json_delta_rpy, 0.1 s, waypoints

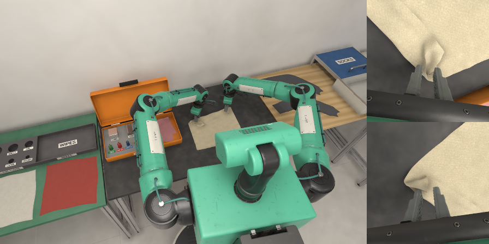R 715 -190 50, -2 -1 -100, -91 41 1, 20. L 671 -2 48, 0 1 -100, -83 56 1, 20. Base. Camera -170 224 1142, 60 -10 -79, -17 -98 0

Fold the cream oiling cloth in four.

{"right": {"position": {"x": -19.6, "y": -3.9, "z": 28.0}, "rotation": {"roll": 0.0, "pitch": 0.0, "yaw": 14.0}}, "left": {"position": {"x": -31.1, "y": 3.7, "z": 30.1}, "rotation": {"roll": -0.2, "pitch": 0.2, "yaw": 0.8}, "grip": 0.42}, "base": {"forward": -0.2, "left": 0.3, "turn_left": 0.0}}
